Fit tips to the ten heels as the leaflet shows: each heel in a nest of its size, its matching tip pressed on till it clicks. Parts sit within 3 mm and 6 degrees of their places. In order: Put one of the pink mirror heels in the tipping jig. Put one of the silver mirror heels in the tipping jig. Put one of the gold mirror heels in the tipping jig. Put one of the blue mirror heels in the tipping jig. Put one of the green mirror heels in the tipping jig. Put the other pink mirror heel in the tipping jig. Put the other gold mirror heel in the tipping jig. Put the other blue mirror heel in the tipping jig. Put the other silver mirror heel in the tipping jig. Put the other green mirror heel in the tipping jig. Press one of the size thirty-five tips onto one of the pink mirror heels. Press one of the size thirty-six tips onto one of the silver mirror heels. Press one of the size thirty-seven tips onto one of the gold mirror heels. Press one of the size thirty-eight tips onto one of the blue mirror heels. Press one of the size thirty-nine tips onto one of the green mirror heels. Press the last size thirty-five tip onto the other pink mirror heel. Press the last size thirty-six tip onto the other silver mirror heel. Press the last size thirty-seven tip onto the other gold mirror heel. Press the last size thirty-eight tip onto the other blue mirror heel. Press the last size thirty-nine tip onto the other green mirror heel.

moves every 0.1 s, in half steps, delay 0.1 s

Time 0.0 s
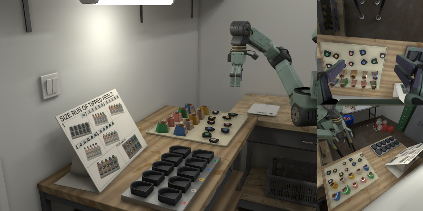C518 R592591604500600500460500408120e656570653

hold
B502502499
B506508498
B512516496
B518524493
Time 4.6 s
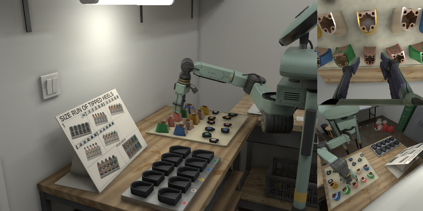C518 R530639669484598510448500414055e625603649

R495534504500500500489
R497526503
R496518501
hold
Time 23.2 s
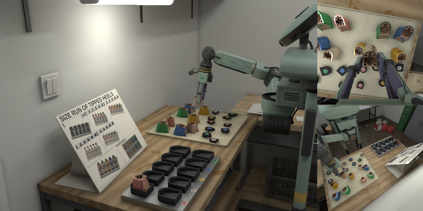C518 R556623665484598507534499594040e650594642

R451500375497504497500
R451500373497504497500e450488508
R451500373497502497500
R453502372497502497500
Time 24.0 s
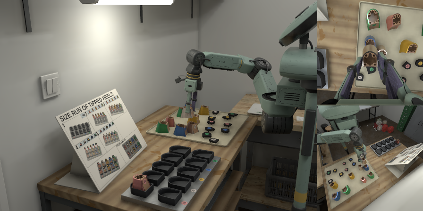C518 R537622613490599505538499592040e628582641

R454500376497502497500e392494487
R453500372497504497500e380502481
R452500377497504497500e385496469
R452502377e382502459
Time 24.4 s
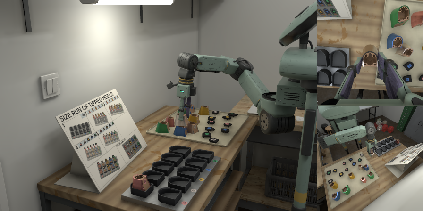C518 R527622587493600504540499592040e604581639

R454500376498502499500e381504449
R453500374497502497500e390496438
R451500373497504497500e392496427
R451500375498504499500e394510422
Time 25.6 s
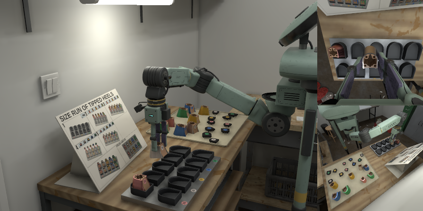C518 R498623509501600501545499589040e546581586

R478540452
R487538477
R494524495
hold
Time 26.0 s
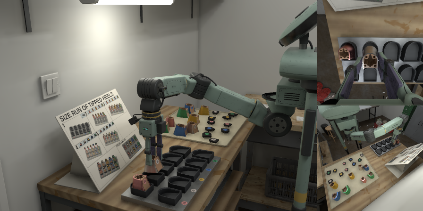C518 R494631500500600500546500589040e542585575

hold
hold
R497510503
R495520504
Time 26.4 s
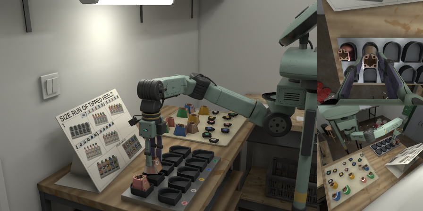C518 R494632500500600500546500589040e541586576

R497530503
R498532501
R500526500
R500518500
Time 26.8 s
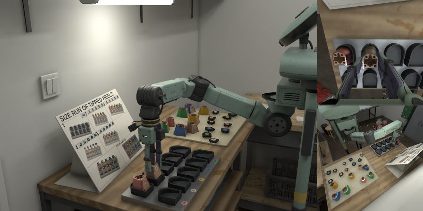C518 R493638500500600500546500589040e541588577

R500510500
R500506500500498500517
hold
R500502500500500500500
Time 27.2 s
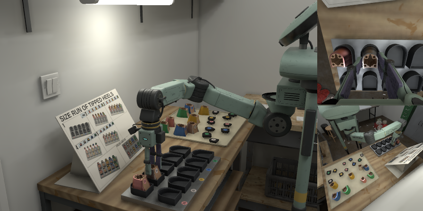C518 R493640500500600500545500589043e540589577

hold
hold
hold
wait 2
R501474502
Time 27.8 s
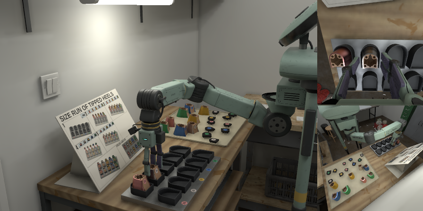C518 R493640500500600500545500589057e540589577

R503450510
R517444543
R530458583500500500503
R542478615502500501500
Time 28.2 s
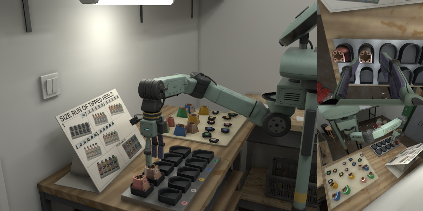C518 R496631506500600500545500589057e542586579

R547492626503500503500e553494620
R551498633503498503500
R550500636502498501500
R550502636502500501500
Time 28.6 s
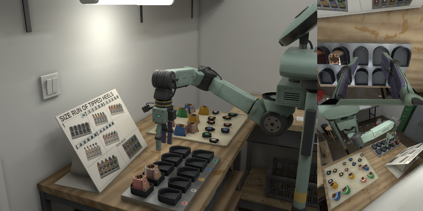C518 R505629532496600501545501589060e553583603

R548502632502500501500
R551502635503498503500
R550500631503498503500e596524587
R548500632
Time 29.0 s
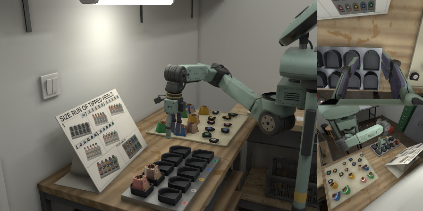C518 R515629559493600502544501590060e572585625

R550502636502500501500
R548502632503500503500
R548500630505500503500
R548500632505500503500e623508535
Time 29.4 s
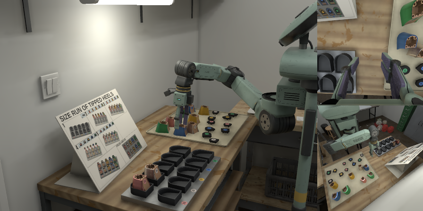C518 R525629586490599503544501590060e594591640

R549500634503498503500e624508527
R551500633503498503500e614520519
R548500632503500503500e612508507
R548500632503500503500e606502499
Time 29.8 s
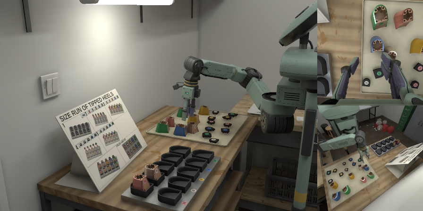C518 R536629614488599505543501590060e619595646

R548500630503500503500
R549504634503500503500
R547508626503500503500e571506488
R542516611e561500487
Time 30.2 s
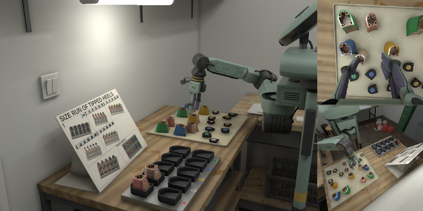C518 R546630641485599506543501590060e638598646

R534526590502500501500e543510492
R521536558
R511538530
R503524510
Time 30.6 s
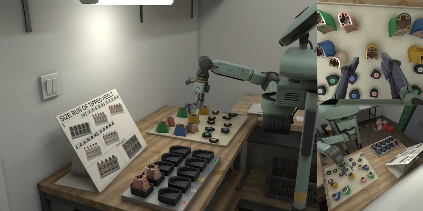C518 R552635657484598507542501591060e648600644

hold
hold
hold
R498512501
R496526501
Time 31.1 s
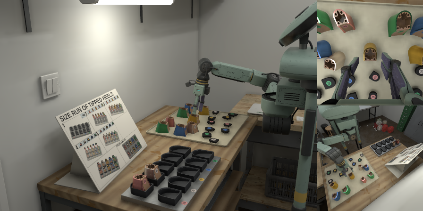C518 R552637658484598507543500590060e649602645

R494536502
R494534502500500500489
R496528501
R497518503
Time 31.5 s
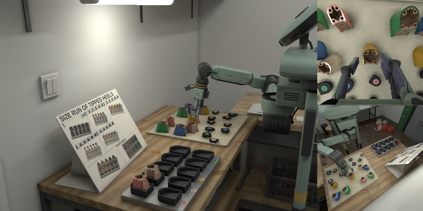C518 R551644658484598507542500591059e648605645

R499508502
hold
R500500500
R500500500501500502482
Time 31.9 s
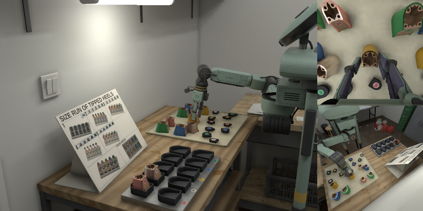C518 R551646658484598507543500591049e648606646

hold
R500500500500500500500
hold
hold
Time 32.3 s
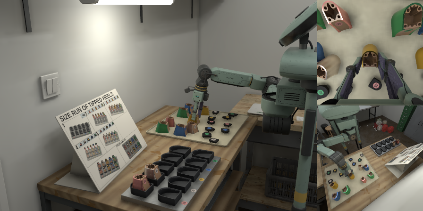C518 R551646658484598507543500591043e649606645

hold
hold
hold
R499476498
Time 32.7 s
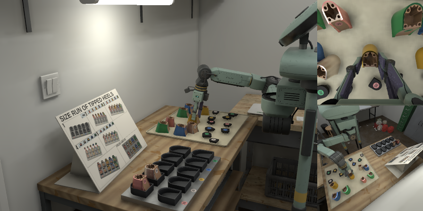C518 R551646658484598508543500590043e649606645

R499450498
R498416494
R495400483
R483406447499500498500
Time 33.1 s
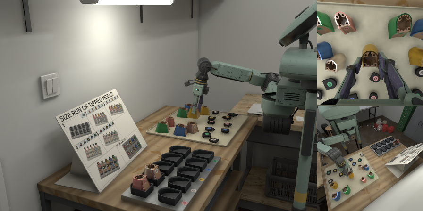C518 R551634657483598507543500590043e647601645

R470436409499500496500
R458464383498500494500
R456488375496500495500
R456498371496500495500
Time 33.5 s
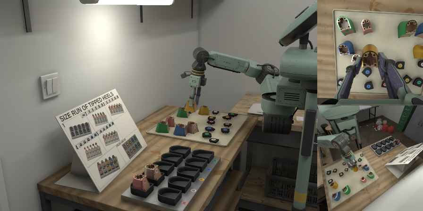C518 R544622639486599507543499590043e640590643

R457500373497502497500
R457500373497502497500
R456502371497502497500e407488496
R458502375497500497500e394502495
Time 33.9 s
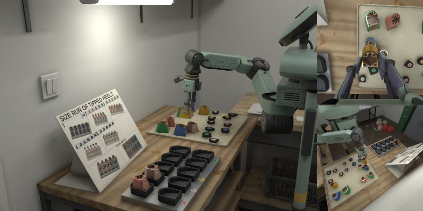C518 R535622612490599506544499590043e626582641

R458502375494500495500e392498485
R457500373e383502478
R456500371497502497500e384496467
R455500372497502497500e383494455
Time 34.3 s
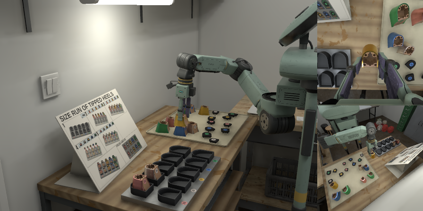C518 R526622586493600504544500590043e603581639

R457500373497500497500e383502447
R457500373497500497500e388500437
R458500375497502497500e402490426
R456498371497502497500e396506420
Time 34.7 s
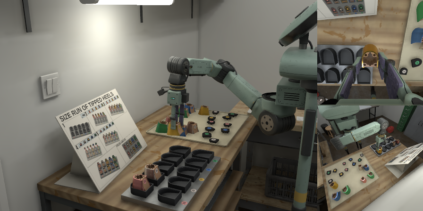C518 R517622560497600503545499589043e579581628

R458500375497500497500e401516416
R455506373497500497500e411512407
R459510381498502499500
R465520394
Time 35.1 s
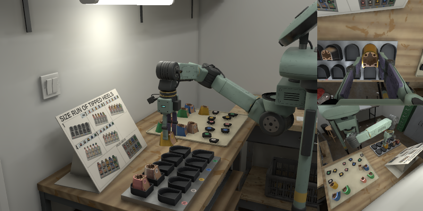C518 R508623533500600501546499589043e558582609

R473532420498500501500
R482540451
R488538474
R496524493
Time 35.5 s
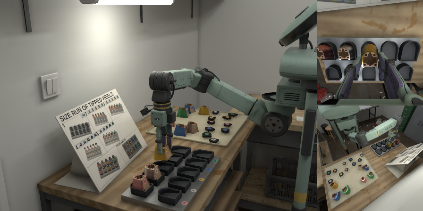C518 R504629518501600501546499589043e549583595

hold
hold
hold
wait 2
R500510500
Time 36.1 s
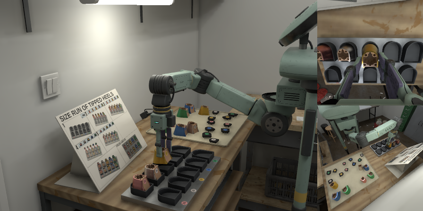C518 R503631518500600500546500589043e548584595

R500520500
R501530502
R501532502
R500528500
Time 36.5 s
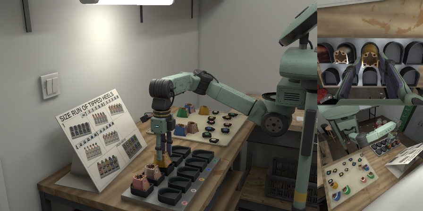C518 R503636518500600500546500589043e548586595

R500520500
R500512500
R500506500500500500517
hold
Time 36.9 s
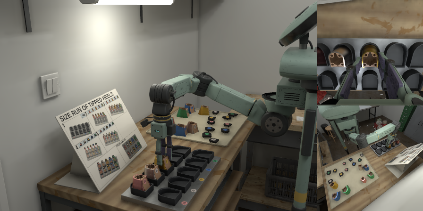C518 R503639518500600500546500589043e547588596

hold
hold
hold
hold
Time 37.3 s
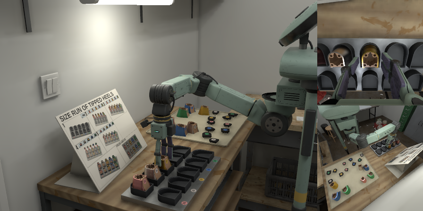C518 R503640518500600500546500589060e547588596

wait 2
R500474500
R502450508
R513444544
R521458586500502500503
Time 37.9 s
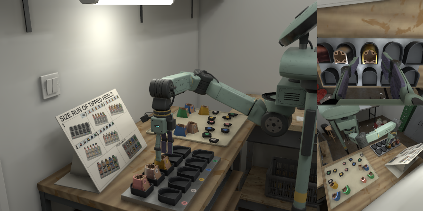C518 R504633519500600500546500589060e548586596

R528478617501504502500e558500594
R532490632501504502500
R534500638501504502500
R533502634502506501500
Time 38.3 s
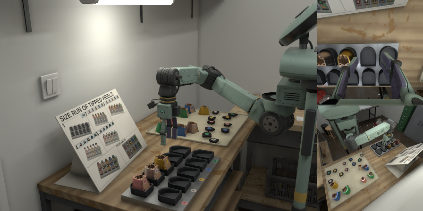C518 R510629543498600500548501588063e560585613

R533500634505506503500
R533500636503506503500
R533500636502506501500e590526568
R532502639502506501500
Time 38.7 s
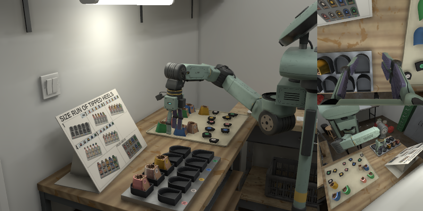C518 R517629571495600502552501586063e579587631

R531502637502506501500
R533500636504506501500
R532500632505504503500e601494527
R532500632503504503500e599492519
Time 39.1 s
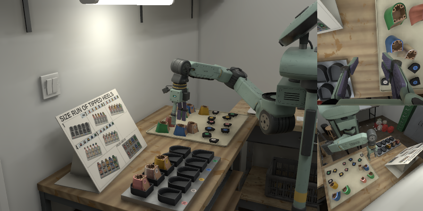C518 R523629599494600503555501583063e598593642

R534500638503506503500e590506518
R534500638503506503500e575522516
R533500636505506503500
R533500634505506503500e564492498
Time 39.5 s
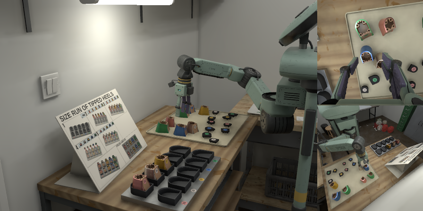C518 R530629627491600505558501582063e617594646

R533500634503506503500e559486495
R533500636503506503500
R533500636503506503500
R532502639505506503500
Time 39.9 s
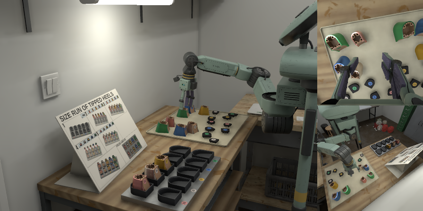C518 R537629655490599507561501579063e629594646

R530500633505506503500
R533500634505506503500
R533502634505506503500
R530508633505506503500
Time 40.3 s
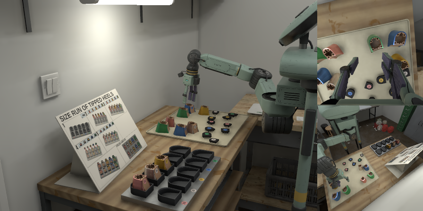C518 R544629683488599509564501577063e632596647

R525518614
R520528592
R511536559
R504536530
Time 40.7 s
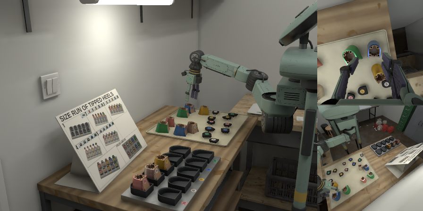C518 R550633705487599510566501575063e628598648

R498524509
R497508503
hold
hold
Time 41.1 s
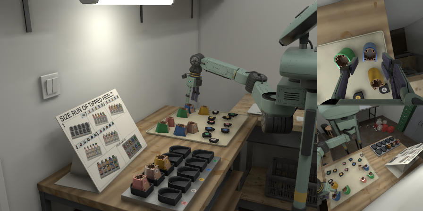C518 R550637708487599511566500575063e627601648

R498514501
R496528501
R497538503
R497536503500500500489
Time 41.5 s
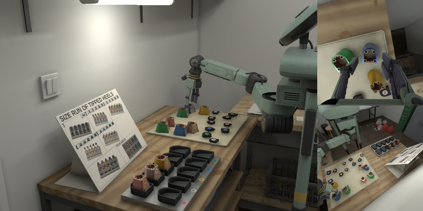C518 R550641708487599511566500575063e628602648

R497528503
R498516501
R498508501
hold
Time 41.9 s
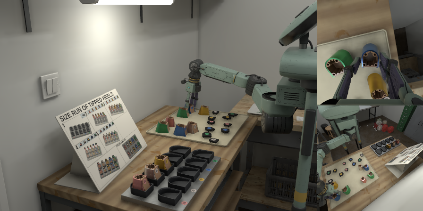C518 R549646708487599511566500575052e628605649

hold
R500500500500500500482
hold
hold
hold
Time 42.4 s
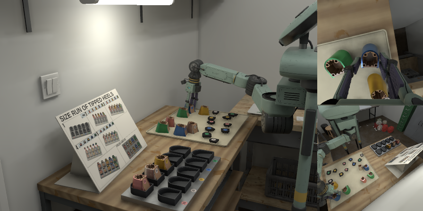C518 R549646708487599511566500575048e628605649

hold
hold
hold
hold
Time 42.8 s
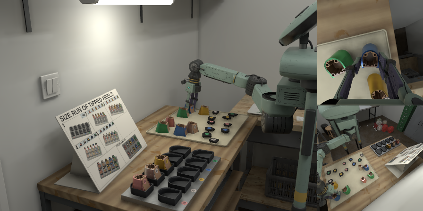C518 R549646708487599511566500575046e628605649

R500476500
R499448498
R498416492
R496400480
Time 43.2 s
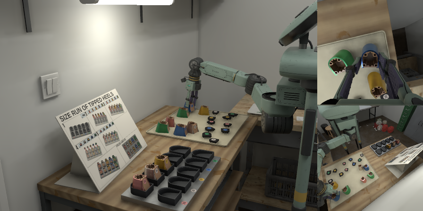C518 R549641708487599511566500575045e627603649

R488408445499498498500
R479434406498496499500
R474466382497494497500e523486493
R474486372495494497500
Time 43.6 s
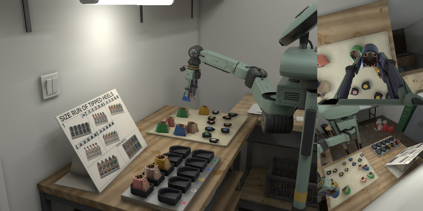C518 R547624698488599511565499576045e627593646

R472500368495494497500
R473502364494494495500
R474500366494494495500
R471500365495494497500
